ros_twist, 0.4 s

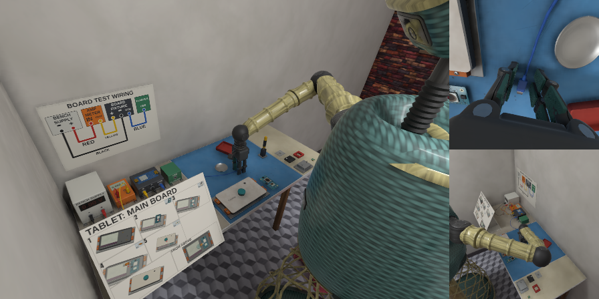R 456 -482 20, -4 -3 -100, 69 -72 -1, 34. Base. Camera 327 486 853, 18 -79 -59, -97 -25 4

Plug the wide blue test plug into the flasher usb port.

twist: {linear: {x: 0.000, y: 0.001, z: 0.003}, angular: {x: 0.00, y: 0.00, z: 0.00}}
gripper: {position: 0.000}
cmd_vel: {linear: {x: 0.000, y: 0.000}, angular: {z: 0.000}}
